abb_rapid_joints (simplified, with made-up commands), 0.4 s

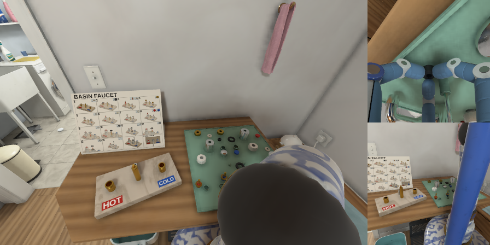R joints 74 -15 17 142 14 39 -81, 240 -229 17, 19 -16 -97, 96 26 14, 13, tips 0 -15 132, 13 7 133, -13 7 133. Torso joints 374. Base. Camera 25 139 570, 77 -11 -62, -14 -99 0
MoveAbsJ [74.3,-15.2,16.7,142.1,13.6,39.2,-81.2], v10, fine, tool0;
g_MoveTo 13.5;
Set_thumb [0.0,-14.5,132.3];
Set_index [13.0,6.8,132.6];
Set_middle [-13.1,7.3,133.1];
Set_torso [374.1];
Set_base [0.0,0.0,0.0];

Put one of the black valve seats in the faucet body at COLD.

MoveAbsJ [76.3,-21.7,16.0,140.4,14.7,47.7,-83.5], v100, fine, tool0;
g_MoveTo 0.0;
Set_thumb [0.0,-11.6,130.3];
Set_index [7.0,4.7,128.7];
Set_middle [-6.1,4.3,128.1];
Set_base [-0.1,0.1,0.0];
